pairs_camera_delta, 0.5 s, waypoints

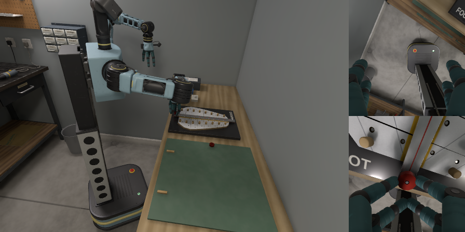R -4 -26 1198, -13 85 51, 23 53 -82, 21, tips 18 -18 130, 19 19 131, -19 6 127, -19 -5 126. L -180 -375 1294, -5 84 53, 40 51 -77, 112, tips 19 66 131, 19 -66 131, -19 -66 131, -19 66 131. Base. Camera 678, 5 -84 -54

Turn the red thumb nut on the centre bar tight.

R: position x=+8 y=-10 z=+17 rotation rx=-3.9 ry=+63.1 rz=+40.2 grip=-14 thumb thumb_x=+0 thumb_y=+15 thumb_z=-5 index index_x=+0 index_y=-23 index_z=-10 middle middle_x=+0 middle_y=-9 middle_z=-4 ring ring_x=+0 ring_y=+9 ring_z=-4 | L: position x=+0 y=+0 z=+0 rotation rx=+0.0 ry=+0.0 rz=+0.0 | base forward=+0 left=+0 turn_left=+0.0
